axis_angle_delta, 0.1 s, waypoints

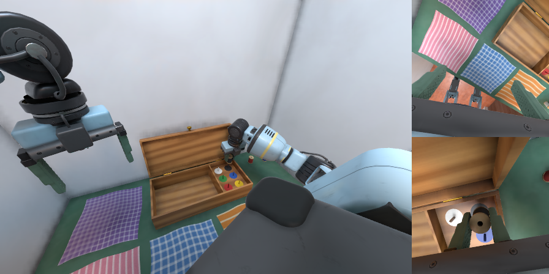R 458 -524 122, 19 -8 -98, -36 -93 1, 29. L 432 -29 405, 0 0 -100, 0 -100 0, 110. Base. Head -42 33. Camera 132 -60 617, 62 -56 -55, -67 -74 0

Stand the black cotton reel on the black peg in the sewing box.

right position: 0.2 0.4 -0.6; rotation: -0.20 0.06 0.98 0.8; gripper: 2.4
left position: 0.0 0.0 0.0
base: 0.0 0.0 0.0
